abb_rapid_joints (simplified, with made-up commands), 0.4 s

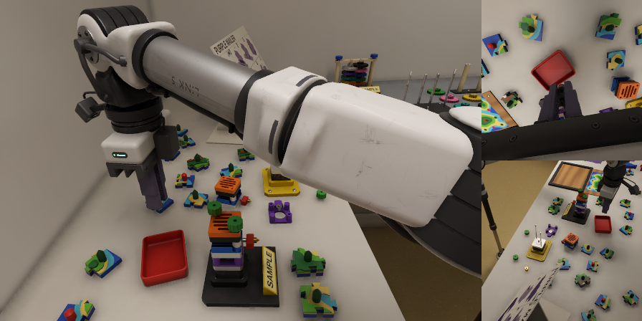R joints -20 106 86 62 77 100 -31, 855 -141 118, 1 -1 -100, -23 -97 1, 10. Torso joints 546. Base. Camera 740 219 386, -4 -86 -51, -100 8 -5
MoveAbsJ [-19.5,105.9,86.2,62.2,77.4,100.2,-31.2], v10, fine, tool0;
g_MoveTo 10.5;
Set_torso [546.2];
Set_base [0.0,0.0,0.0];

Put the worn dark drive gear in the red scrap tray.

MoveAbsJ [-20.1,101.5,89.1,61.9,80.2,95.6,-32.2], v200, fine, tool0;
g_MoveTo 0.4;
Set_base [-0.2,0.0,0.0];
